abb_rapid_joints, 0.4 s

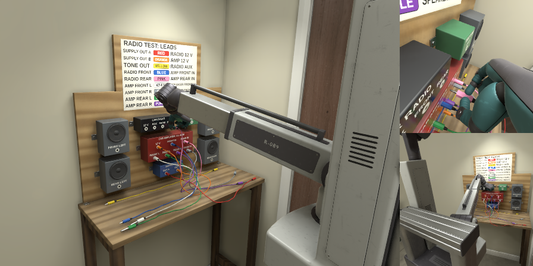R joints -18 102 211 -39 -86 102, 802 123 1142, 38 8 -92, 19 -98 -1, 0, tips 18 37 105, 20 56 103, 7 32 69, -8 28 63, -17 31 55. Torso joints 679. Base. Camera -273 644 1419, 83 -50 -24, -51 -86 2
MoveAbsJ [-18.3,101.9,211.4,-39.2,-85.9,102.2], vmax, fine, tool0;
g_MoveTo 0.0;
Set_thumb [18.4,37.3,105.0];
Set_index [19.6,55.7,103.0];
Set_middle [7.0,32.1,69.0];
Set_ring [-7.6,28.2,63.3];
Set_little [-17.0,30.7,55.5];
Set_torso [678.9];
Set_base [0.0,0.0,0.0];

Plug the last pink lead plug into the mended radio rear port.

MoveAbsJ [-18.3,101.8,212.5,-39.8,-85.7,102.4], vmax, fine, tool0;
g_MoveTo 0.4;
Set_thumb [20.4,51.3,95.0];
Set_index [22.6,42.7,94.0];
Set_middle [7.0,31.9,69.6];
Set_ring [-8.6,28.2,62.4];
Set_little [-16.2,31.1,55.9];
